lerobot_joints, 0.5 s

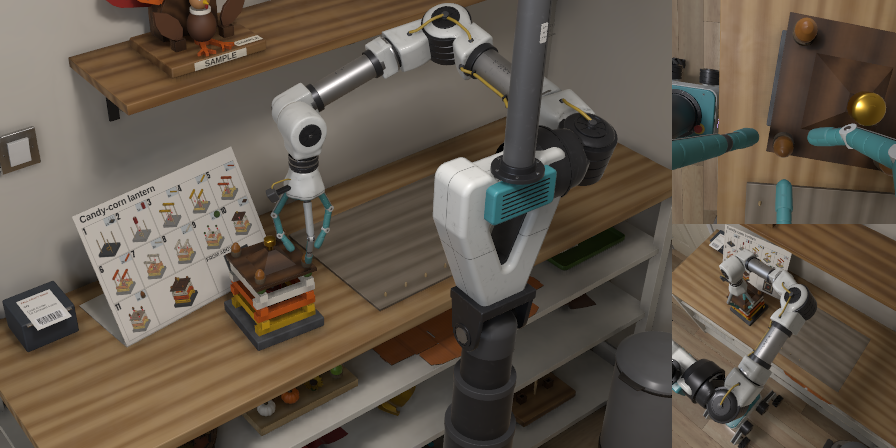R joints 105 2 -111 90 -74 70 -76, 411 155 203, 0 0 -100, 93 -37 0, 50, tips 0 -32 200, 27 15 199, -27 16 200. Torso joints 431. Base. Camera -1100 1053 1482, 69 -45 -57, -54 -84 0
{"j1.pos": 105.4, "j2.pos": 1.7, "j3.pos": -111.2, "j4.pos": 89.9, "j5.pos": -74.2, "j6.pos": 70.0, "j7.pos": -75.8, "grip.pos": 29, "thumb_x.pos": 0.0, "thumb_y.pos": -32.1, "thumb_z.pos": 199.7, "index_x.pos": 26.9, "index_y.pos": 15.3, "index_z.pos": 199.4, "middle_x.pos": -27.0, "middle_y.pos": 15.7, "middle_z.pos": 199.6, "t1.pos": 431.1, "forward.pos": 0.0, "left.pos": 0.0, "turn_left.pos": 0.0}

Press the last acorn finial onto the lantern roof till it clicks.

{"j1.pos": 111.2, "j2.pos": 6.2, "j3.pos": -106.4, "j4.pos": 92.5, "j5.pos": -69.5, "j6.pos": 76.0, "j7.pos": -77.7, "grip.pos": 43, "thumb_x.pos": 0.0, "thumb_y.pos": -43.6, "thumb_z.pos": 199.6, "index_x.pos": 37.4, "index_y.pos": 21.7, "index_z.pos": 199.3, "middle_x.pos": -37.6, "middle_y.pos": 21.2, "middle_z.pos": 199.5, "t1.pos": 431.1, "forward.pos": 0.1, "left.pos": 0.0, "turn_left.pos": 0.0}
